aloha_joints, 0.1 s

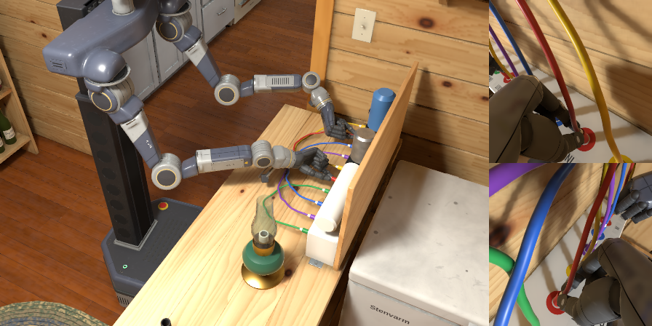R joints 2 33 -30 64 22 -23 -94, 694 -19 63, 94 -19 -29, 14 97 -18, 0, tips 16 37 124, 16 54 126, 7 43 68, -10 40 60, -21 40 55. L joints 3 42 16 53 41 -60 -171, 727 211 63, 96 1 -26, 13 86 50, 0, tips 15 -36 125, 16 -53 126, 6 -44 67, -9 -40 60, -21 -39 54. Torso joints 581. Base. Camera 841 -1231 1235, -25 69 -68, 94 33 -1
[0.051, 0.730, 0.281, 0.921, 0.707, -1.054, -2.983, 0.00, 0.015, -0.036, 0.125, 0.016, -0.053, 0.126, 0.006, -0.044, 0.067, -0.009, -0.040, 0.060, -0.021, -0.039, 0.054, 0.026, 0.577, -0.531, 1.113, 0.377, -0.410, -1.635, 0.00, 0.016, 0.037, 0.124, 0.016, 0.054, 0.126, 0.007, 0.043, 0.068, -0.010, 0.040, 0.060, -0.021, 0.040, 0.055, 0.581, 0.000, 0.000, 0.000]

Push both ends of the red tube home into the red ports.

[0.072, 0.802, 0.253, 0.792, 0.733, -0.994, -3.028, 0.00, 0.019, -0.070, 0.109, 0.023, -0.019, 0.108, 0.006, -0.044, 0.065, -0.009, -0.041, 0.058, -0.021, -0.040, 0.053, 0.031, 0.645, -0.553, 1.010, 0.451, -0.361, -1.672, 0.00, 0.019, 0.072, 0.107, 0.024, 0.018, 0.105, 0.007, 0.043, 0.065, -0.010, 0.040, 0.058, -0.021, 0.040, 0.053, 0.581, 0.000, 0.000, 0.000]
